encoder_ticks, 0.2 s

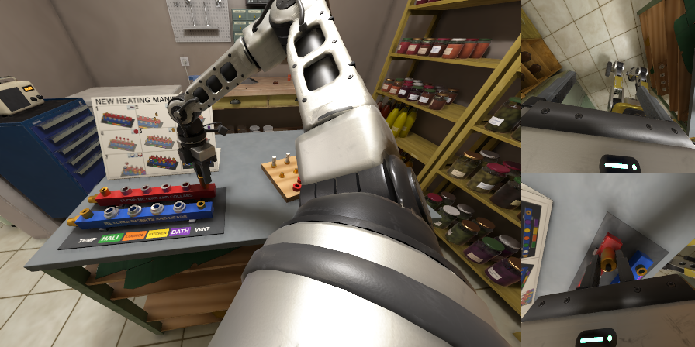R joints -39 134 15 101 -58 56 124, 430 -359 86, 0 0 -100, -98 21 0, 28. L joints -6 128 38 115 136 -95 43, 305 264 319, 0 0 -100, 0 -100 0, 110. Torso joints 382. Base. Head -62 38. Camera 80 -76 427, 37 -69 -62, -88 -47 0
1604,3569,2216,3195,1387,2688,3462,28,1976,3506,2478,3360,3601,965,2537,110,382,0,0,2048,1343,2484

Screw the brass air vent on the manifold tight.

1604,3575,2216,3191,1396,2688,3617,22,1975,3506,2478,3358,3601,964,2536,110,381,0,0,2048,1344,2484
